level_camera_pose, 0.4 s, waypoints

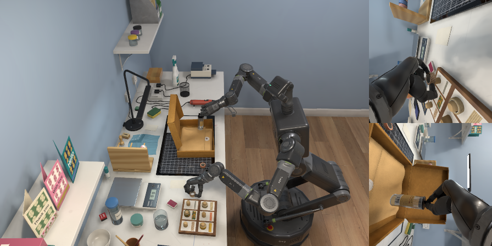R 52 1229 1613, -70 60 39, -58 -17 -79, 0, tips 16 40 124, 17 52 126, 6 45 64, -10 43 57, -22 42 52. L -28 1371 1068, -26 84 -48, 88 0 -48, 16, tips 17 -25 106, 17 -67 108, 7 -45 63, -10 -42 56, -22 -42 51. Base. Camera 1436, -3 63 78, 100 5 0
R513807653430560539442483421000t500500500i500500500m500500500r500500500l500500500 L493843517474584452588500452016t500500500i500500500m500500500r500500500l500500500 B500500500

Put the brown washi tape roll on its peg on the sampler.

Rt501507498i500494498 L486843487481584448594500466001t500496498i501507498
